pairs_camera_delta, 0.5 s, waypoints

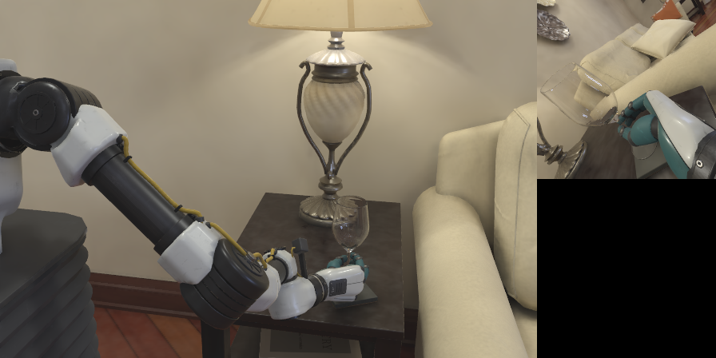R 177 179 1220, 20 -22 95, 98 7 -19, 2, tips 16 38 124, 24 55 125, 7 56 124, -10 43 56, -22 42 51. Camera 671, 0 -94 -35

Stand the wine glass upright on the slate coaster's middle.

position x=+0 y=+1 z=+0 rotation rx=+0.0 ry=+0.0 rz=-0.1 grip=+8 thumb thumb_x=+0 thumb_y=-5 thumb_z=+0 index index_x=+0 index_y=+5 index_z=+0 middle middle_x=+0 middle_y=+5 middle_z=+0 ring ring_x=+0 ring_y=+0 ring_z=+0 little little_x=+1 little_y=+0 little_z=+1
